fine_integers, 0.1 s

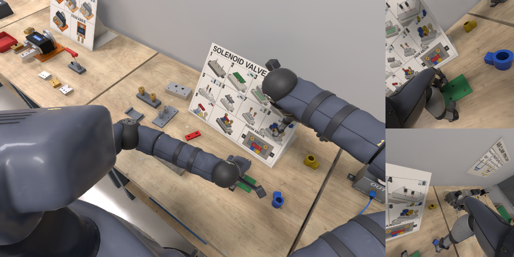R 543 -255 251, 0 0 -100, 50 -87 0, 96, tips 15 -12 123, 21 106 124, 4 106 125, -13 107 122, -28 104 102. L 464 -145 8, 0 0 -100, -99 14 0, 31, tips 15 -15 108, 16 -78 109, 6 -43 69, -10 -41 61, -21 -40 55. Base. Camera 62 -182 799, 54 28 -79, 43 -90 -3
54290,-25521,25140,-30333,-8117,-41,9600,1496,-1196,12309,2111,10564,12424,397,10618,12530,-1253,10668,12163,-2814,10436,10223,46381,-14493,794,20526,-23749,-9,3075,1548,-1525,10809,1561,-7850,10893,595,-4350,6877,-955,-4085,6094,-2150,-4035,5540,0,0,0

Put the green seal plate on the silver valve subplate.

54270,-25527,25148,-30336,-8117,-46,9600,1493,-1192,12310,2113,10562,12425,394,10616,12531,-1256,10666,12164,-2816,10434,10224,46376,-14058,1887,19778,-24376,-10,1571,1600,-2075,10708,1661,-7249,10793,595,-4450,6693,-1055,-4178,5905,-2110,-4076,5391,15,1,5
